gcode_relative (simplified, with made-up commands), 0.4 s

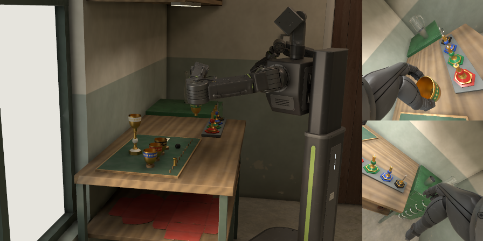R 441 -340 1030, 0 0 -100, 97 26 0, 81, tips 13 -10 103, 18 89 104, 3 90 105, -11 90 102, -24 88 86. L 505 154 939, 0 0 -100, -83 56 0, 48, tips 13 -7 104, 19 -68 105, 5 -68 105, -8 -35 51, -18 -34 46. Base. Camera -925 1950 1394, 63 -74 -23, -76 -65 1

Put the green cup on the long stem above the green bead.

T1 G91 G1 X0.0 Y-0.3 Z-0.1
T2 G91 G1 X15.1 Y-87.9 Z13.7 A-0.1 B0.0 C-12.1 S33.4
T2 M100 (thumb) -0.1 -2.4 0.1
